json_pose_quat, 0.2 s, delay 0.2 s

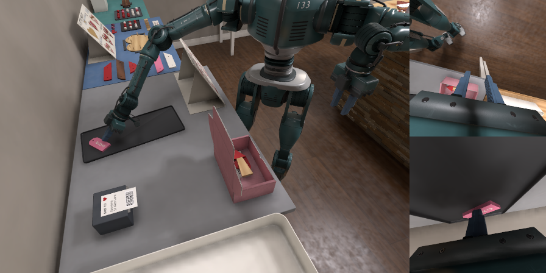R 576 -604 28, 59 -43 -69, 59 81 0, 0. L 337 256 287, 0 -2 -100, 70 71 -1, 34. Base. Camera 1021 150 756, -62 -34 -71, -43 90 -5
{"right": {"position": [0.576, -0.604, 0.028], "rotation": [0.375, 0.286, 0.873, -0.121], "gripper": 0.000}, "left": {"position": [0.337, 0.256, 0.287], "rotation": [0.005, 0.379, 0.925, -0.007], "gripper": 0.034}, "base": [0.000, 0.000, 0.000]}

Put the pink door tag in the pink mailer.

{"right": {"position": [0.536, -0.575, 0.023], "rotation": [0.370, 0.286, 0.876, -0.119]}, "left": {"position": [0.338, 0.255, 0.287]}}
